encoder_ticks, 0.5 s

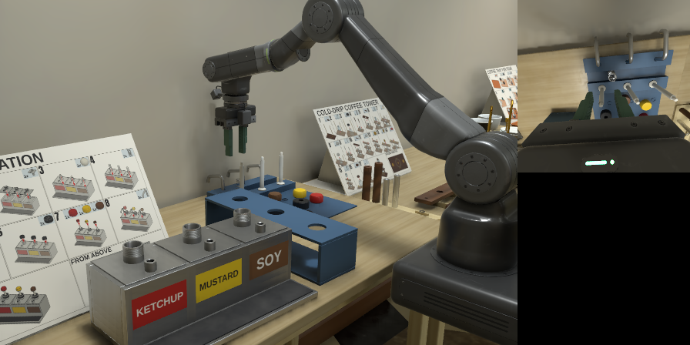R joints -3 60 43 0 77 4, 751 -32 143, -1 0 -100, -2 -100 0, 39. Torso joints 438. Base. Camera -300 997 503, 66 -70 -28, -73 -69 1
2018,2731,2534,2051,2929,2090,39,438,0,0,2048

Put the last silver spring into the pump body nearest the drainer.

2040,2783,2528,2049,2881,2068,39,438,0,0,2048
